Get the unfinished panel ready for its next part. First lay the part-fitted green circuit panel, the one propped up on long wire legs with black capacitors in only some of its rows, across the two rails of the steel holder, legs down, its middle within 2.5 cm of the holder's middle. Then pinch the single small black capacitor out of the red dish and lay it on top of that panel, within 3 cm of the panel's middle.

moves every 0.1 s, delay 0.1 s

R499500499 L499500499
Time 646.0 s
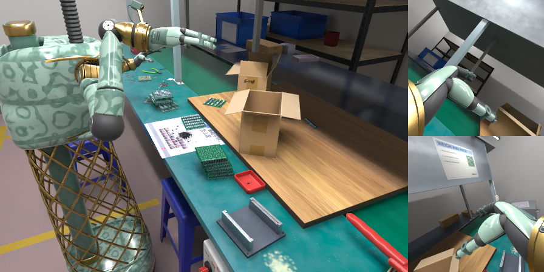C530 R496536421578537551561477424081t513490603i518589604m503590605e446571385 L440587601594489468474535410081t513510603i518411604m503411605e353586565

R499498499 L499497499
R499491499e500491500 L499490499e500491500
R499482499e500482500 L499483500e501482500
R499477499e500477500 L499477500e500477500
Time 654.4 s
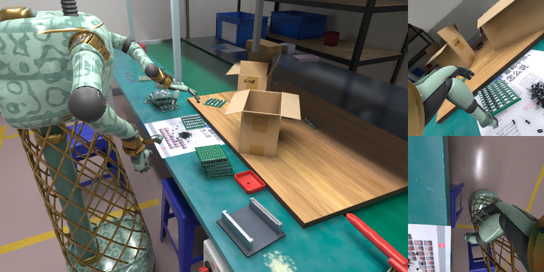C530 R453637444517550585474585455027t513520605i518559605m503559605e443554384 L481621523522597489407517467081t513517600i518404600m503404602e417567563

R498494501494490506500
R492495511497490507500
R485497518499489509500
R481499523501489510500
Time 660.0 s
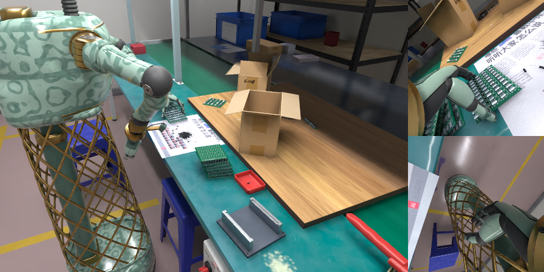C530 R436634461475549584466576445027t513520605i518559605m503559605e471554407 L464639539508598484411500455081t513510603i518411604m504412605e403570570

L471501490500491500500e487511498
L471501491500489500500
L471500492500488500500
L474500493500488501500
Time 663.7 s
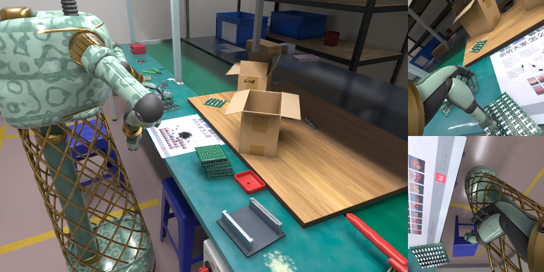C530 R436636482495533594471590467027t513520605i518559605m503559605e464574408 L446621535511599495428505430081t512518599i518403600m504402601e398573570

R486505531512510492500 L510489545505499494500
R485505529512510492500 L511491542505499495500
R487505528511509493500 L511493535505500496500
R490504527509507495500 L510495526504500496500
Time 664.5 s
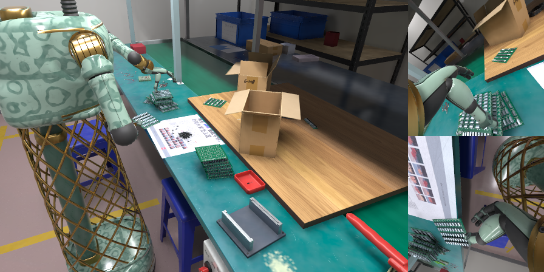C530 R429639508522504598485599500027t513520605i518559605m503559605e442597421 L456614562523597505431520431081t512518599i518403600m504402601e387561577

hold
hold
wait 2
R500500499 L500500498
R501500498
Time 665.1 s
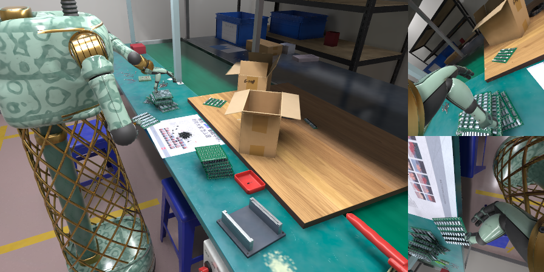C530 R429639509522504598485599500027t513520605i518559605m503559605e442597421 L456614562523597505431520431081t512518599i518403600m504402601e387561577

hold
hold
hold
R501501506
R503501513501500500500
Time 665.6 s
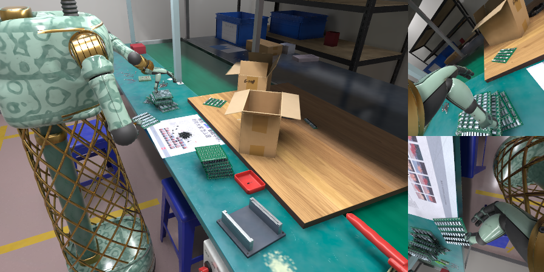C530 R429639508521504598485599500027t513520605i518559605m503559605e443597421 L456614562523597505431520431081t512518599i518403600m504402601e388561577

R503501516
R503501515t500506500i500497500m500496500
R503501512500499501500i500496500m500495500
R502501509t500506500m500495500
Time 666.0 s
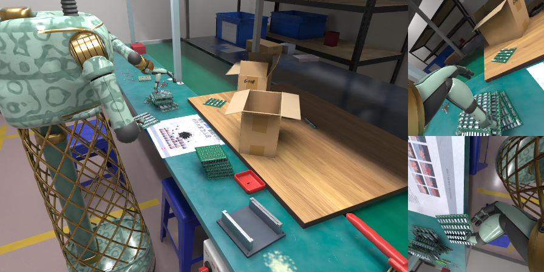C530 R431640515521503598485599500025t513521605i518558605m504559605e444598427 L456614562523597505431520431081t512518599i518403600m504402601e387561577

R501500504t500505500i500496500m500495500
R500500500t500505500i500496500m500495500
Rt500505500i500496500m500495500
Rt500505500i500496500m500495500
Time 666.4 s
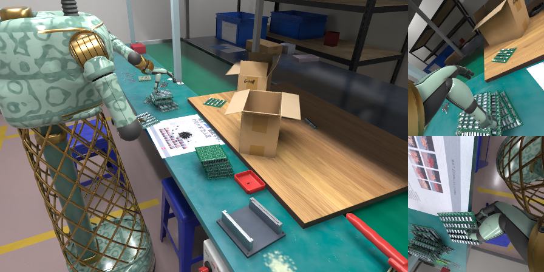C530 R432640518521503598484599500011t513528605i518553605m504551605e445598429 L456614562523597505431520431081t512518599i518403600m504402601e388561577

Rt500505500i500496500m500495500
Rt500505500i500496500m500494500
Ri500495500m500494500
Rt500501499i500495500m500500499
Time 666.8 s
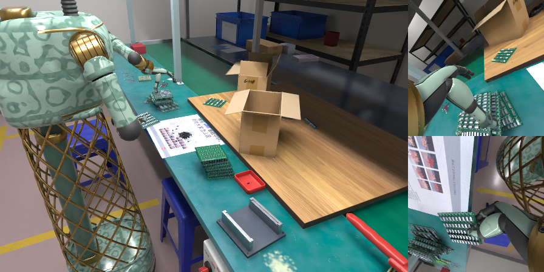C530 R432640518521503598484599500003t513532605i518549605m503547606e445598429 L456614562523597505431520431081t512518599i518403600m504402601e388561577

Ri500495500
Rt501509497i500497499m500495498
R500496499500500499500t502522492i499490495m500490497
R500492499500500498500t504532484i498483490m501487494
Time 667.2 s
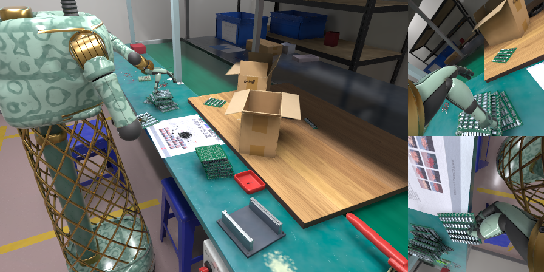C530 R432640518521503598484599500002t513532605i518545606m503546605e445598429 L456614562523597505431520431081t512518599i518403600m504402601e388561577

R501489499499500497500t504533481i498479488m501487493
R502486499499501496500t503531482
R504484500499501494500
R505484500498500493500
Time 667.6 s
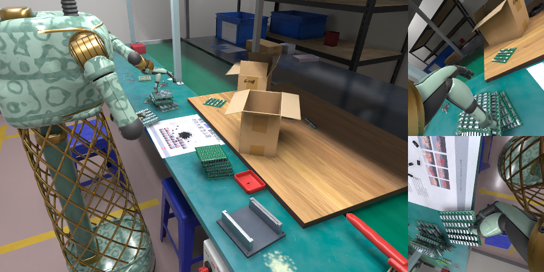C530 R432635518521504598488599499000t514536604i518546605m506545606e446597429 L456614562523597505431520431081t512518599i518403600m504402601e388561577

R505486500498500493500
R504488500499500495500
R502493499499500497500
hold
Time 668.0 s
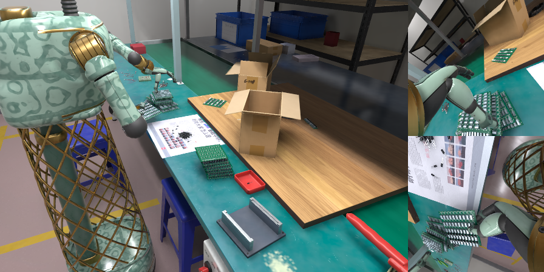C530 R435629518522505598498600496000t514536604i518546605m506545606e448597431 L456614562523597505431520431081t512518599i518403600m504402601e388561577

Rm498486492
hold
R501499499501501500500
R508497495500505500500
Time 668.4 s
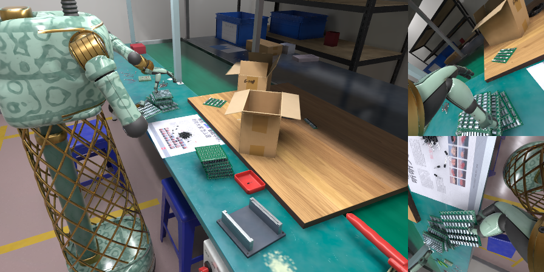C530 R435628518522505598499600495000t514536604i518546605m504545606e449597431 L456614562523597505431520431081t512518599i518403600m504402601e388561577

R516495490499509500500
R523492487500512500500e499498490
R528490484500515500500
R530490482499518500500
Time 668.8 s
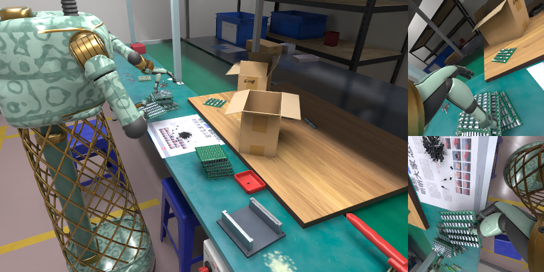C530 R442626515533506594498600495000t514536604i518546605m504545606e449596428 L456614562523597505431520431081t512518599i518403600m504402601e388561577

R529491481499518500500
R527491480500518500500
R526492479500519499500
R524493478500519499500
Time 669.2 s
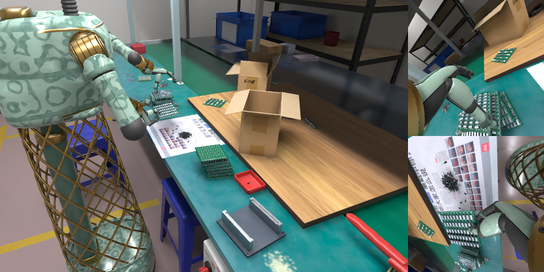C530 R455622506557507582496600494000t514536604i518546605m504545606e449595424 L456614562523597505431520431081t512518599i518403600m504402601e387561577

R522493477500518500500
R521493477499518501500e496501496
R520494477499519500500
R518495476500519500500
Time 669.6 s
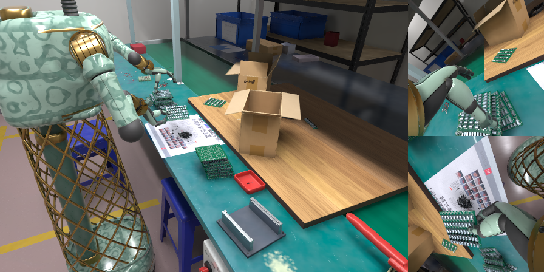C530 R467619496578508563494600494000t514536604i518546605m504545606e448595421 L456614562523597505431520431081t512518599i518403600m504402601e387561577

R516495476500518500500
R515495475500518500500
R515495474500518500500t503530483
R515495473499518500500
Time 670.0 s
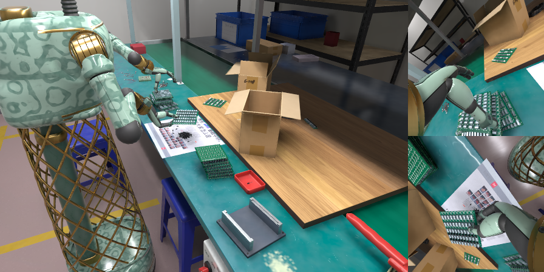C530 R475617484592509538492600496000t514536604i518546605m504545606e447595419 L456614562523597505431520431081t512518599i518403600m504402601e387561577

R514496473499519500500
R513496472500519500500
R513496471500518500500
R513496469500518501500e499498494
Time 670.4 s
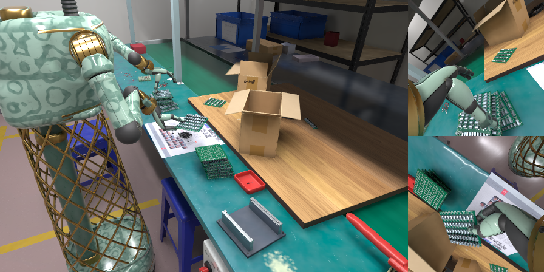C530 R481615471599510511491600497000t514536604i518546605m504545606e447594418 L456614562523597505431520431081t512518599i518403600m504402601e387561577

R513495467500518501500e499497492
R515495464500518500500
R517495461500518500500
R519496457500517501500
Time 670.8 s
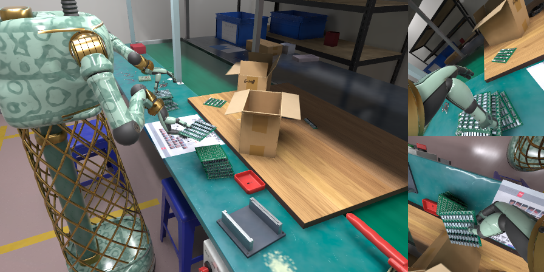C530 R488613456598511484489599500000t514536604i518546605m504545606e447592413 L456614562523597505431520431081t512518599i518403600m504402601e387561577

R520496454499514501500e514473474
R521496453499511501500e518460469
R520497453500508501500e515453468
R519498452500505501500e509448470
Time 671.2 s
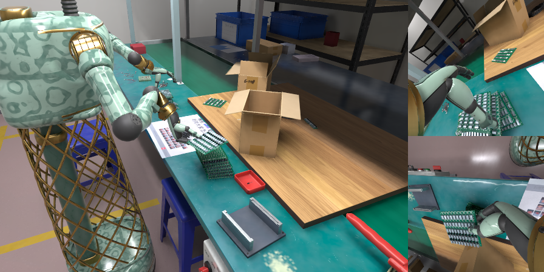C530 R497611435592512463488599502000t514536604i518546605m504545606e452580401 L456614562523597505431520431081t512518599i518403600m504402601e387561577

R518499451500503501500e503446474
R516501450
R515502450500500501500
R516504452500500502500 L499500500
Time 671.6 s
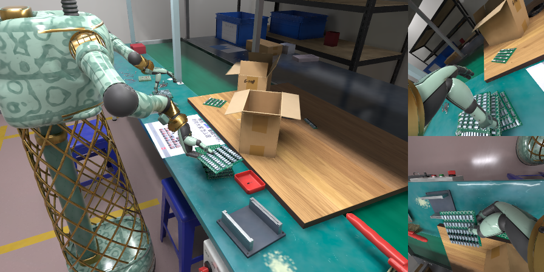C530 R506611410590514458486599503000t514536604i518546605m504545606e452552388 L456614561523597505431520431081t512518599i518403600m504402601e387561577

R517506454500501502500t502530484i498478488
R518507459500502502500
R517508465500503501500
R515507473500503501500
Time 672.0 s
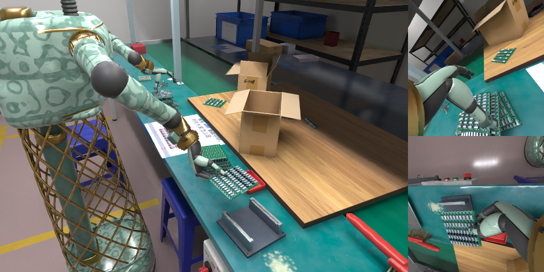C530 R513614392589516457484599504000t513536604i518546605m504545606e451546387 L456614561523597505431520431081t512518599i518403600m504402601e388561577

R511505480500502501500
R505502490
hold
hold
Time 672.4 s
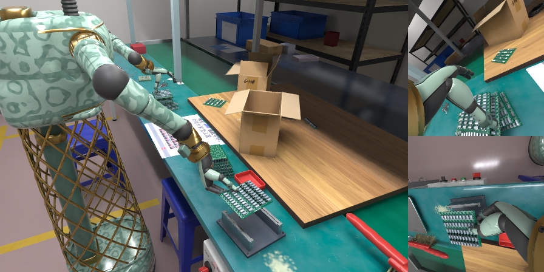C530 R518616383587517454483598505000t513536604i518546605m504545606e451547387 L457614561523597505431520431081t512518599i518403600m504402601e387561577

R498500501
hold
R500503500499501500500
R502509501
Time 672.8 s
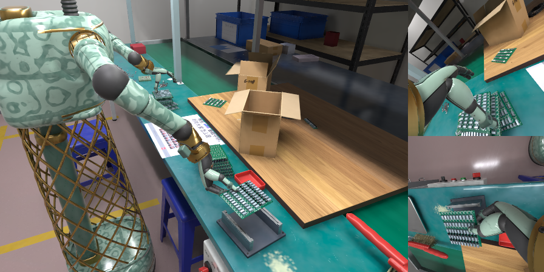C530 R518616383587517454483598504000t513536604i518546605m504545606e451548387 L456614561523597505431520431081t512518599i518403600m504402601e387561577

R503514502499500500500
R504516502499500500500
R504517501499501500500
R503516501499501501500
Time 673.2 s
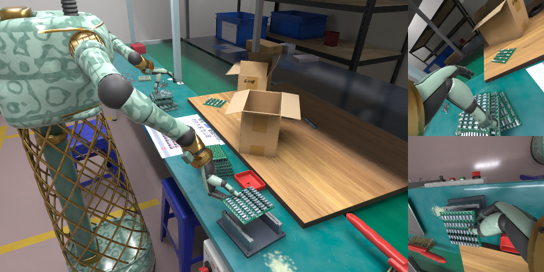C530 R520622383587517453482598503000t513536604i518546605m504545606e452554389 L457614561523597505431520431081t512518599i518403600m504402601e387561577

R501514501
R500512501
R499510501
R498508501
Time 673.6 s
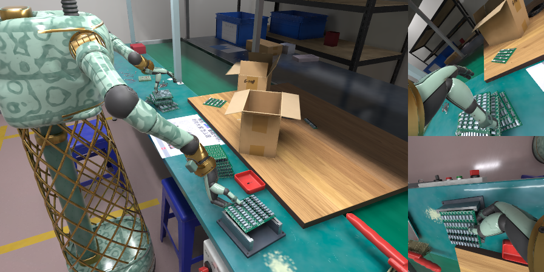C530 R522630383586517452481598502000t513536604i518546605m504545606e454561391 L457614561523597505431520431081t512518599i518403600m504402601e387561577

R498505500
hold
hold
hold
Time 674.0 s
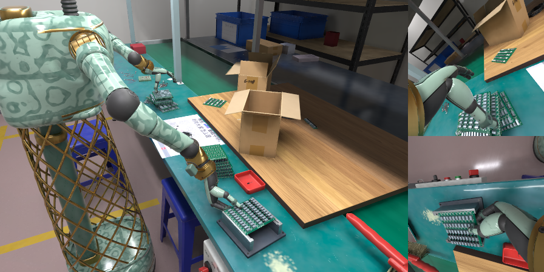C530 R521631383586517452482598502000t513536605i518545605m504544606e454562392 L456614561523597505431520431081t512518599i518403600m504402601e387561577

R499501501502500501500t500516494i499488495m500493497
R499501501504500503500t500501500i500500501m500499500
R498500501505501504500t500499500i500502500m500502500
R498500501506501504500t500498500i500503500m500503500
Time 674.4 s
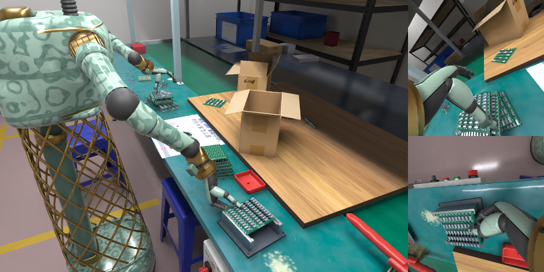C530 R521631383586520453479598505000t513534605i518545605m503545606e454562392 L456614561523597505431520431081t512518599i518403600m504402601e388561577

R499500500506501504500t500498499i500504499m500504499
R499500500506501504500t500493499i500508500m500508500
Rt500491498i500507500m500508499
R497499501t500492499m500506500
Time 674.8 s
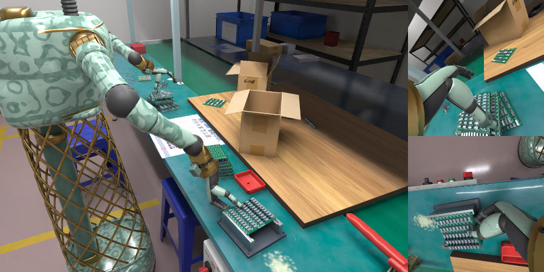C530 R521632384583530454473595514007t513529605i518550605m504549606e454560391 L457614561523597505431520431081t512518599i518403600m504402601e388561577

R493499506t500493499
R489498511t500499500
R484497516t500502500
R482493519t500503501
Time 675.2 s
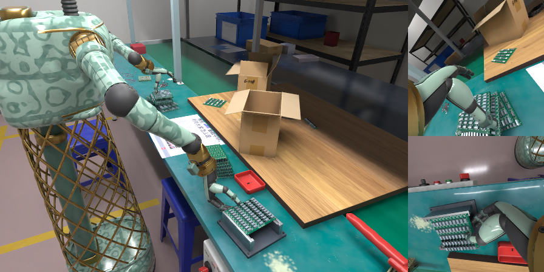C530 R518632387583531454473595515021t513522604i518554605m504555605e454558390 L457614561523597505431520431081t512518599i518403600m504402601e387561577

R485482515
R490473510
R493472507
R494476505
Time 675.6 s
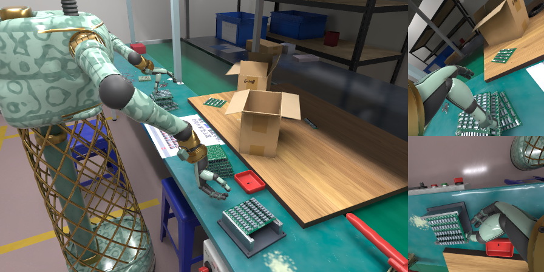C530 R513624393583531454473595515018t513524605i518555605m504555605e452552388 L456614561523597505431520431081t512518599i518403600m504402601e387561577

R496486503
hold
hold
hold
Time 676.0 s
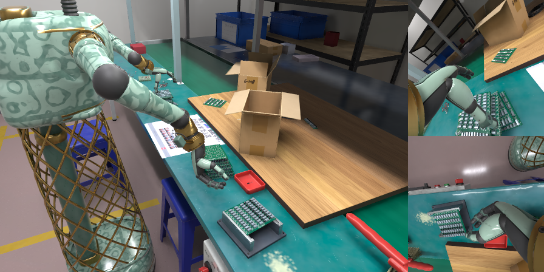C530 R512618394583531454473595515018t513524605i518555605m504555605e451547387 L457614561523597505431520431081t512518599i518403600m504402601e388561577

hold
hold
R498499501
hold
R499499501
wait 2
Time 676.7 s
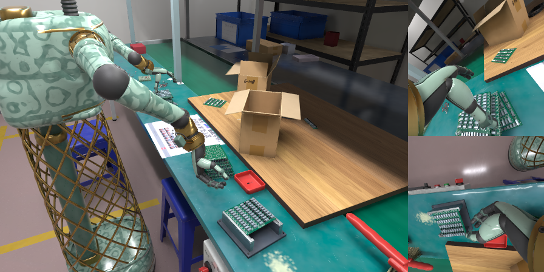C530 R512618394583531454473595515018t513524605i518555605m504555605e451547387 L456614561523597505431520431081t512518599i518403600m504402601e388561577

hold
Rt500499500i500502501m500499499
Rt499492501i499510502m500493495
Rt500480502i498522502m501484481
Rt500471499i496528499m501483467
Rt501472497i496525496m502490468
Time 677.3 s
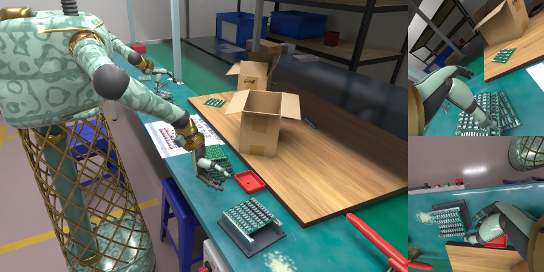C530 R512618394583531454473595515037t512507607i516575608m504539587e451548387 L456614561523597505431520431081t512518599i518403600m504402601e388561577

Rm501496478
Rt500491498
Rm500499495
Rm500501496
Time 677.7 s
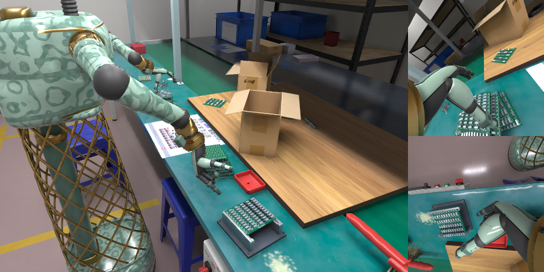C530 R512618394583531454473595515058t513490603i513586605m505536566e451548387 L456614561523597505431520431081t512518599i518403600m504402601e388561577

R498499501500499500500t500505501i500497500
R497500505496494501500t500510499i499491496
R496501510490488503500t500512495i500488491
R496501515485481506500t500513488i500491489
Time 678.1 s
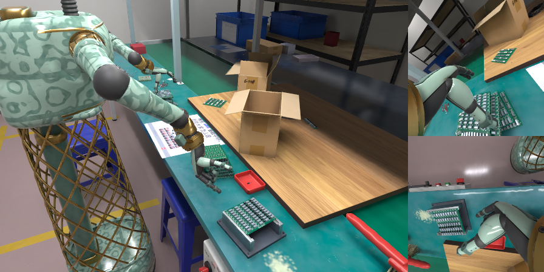C530 R511618397587530460470595505045t513499603i512575603m505537562e451548387 L456614561523597505431520431081t512518599i518403600m504402601e388561577

R496500519482477507500t500511487i500492488
R496500520479475508500t500511491i500491493
R498500519477474509500t501511496i501490497e504516505
R502501514475475509500t501510499i501491499e503519505
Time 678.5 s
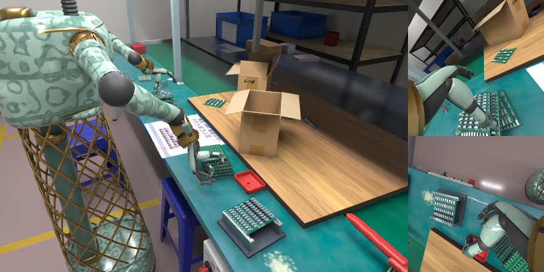C530 R511618406593533484464586463025t513513591i513565592m505537562e453554389 L456614561523597505431520431081t512518599i518403600m504402601e388561577

R504501509474477510500t501512500i501489500
R508501504473478509500i501495500
R512501500473477508500i501495500
R515501498473476507500i500499500
